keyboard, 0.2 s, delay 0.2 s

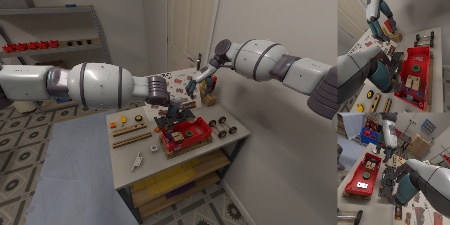R 171 431 651, 2 100 -1, -99 2 -15, 56, tips 21 20 153, 34 96 154, 9 96 154. L 24 481 511, 0 100 0, -44 0 -90, 34, tips 21 -21 153, 21 -95 155, 9 -54 92. Base. Camera 661, 0 66 76, 100 0 0

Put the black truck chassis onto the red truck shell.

R> a14 f11 e10 L> a32 r2 s4 e10
